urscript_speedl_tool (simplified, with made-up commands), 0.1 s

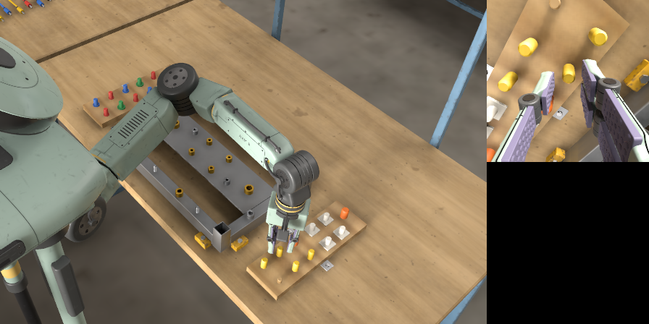R 157 1083 759, 0 100 0, -98 0 22, 28. Base. Camera 1146, 5 73 68, 100 -6 0

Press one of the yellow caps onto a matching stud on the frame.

speedl(in_tool([0.005, -0.003, 0.059, 0.00, 0.00, 0.00]), a=5)
rq_move(255)
set_base([0.000, 0.000, 0.00])
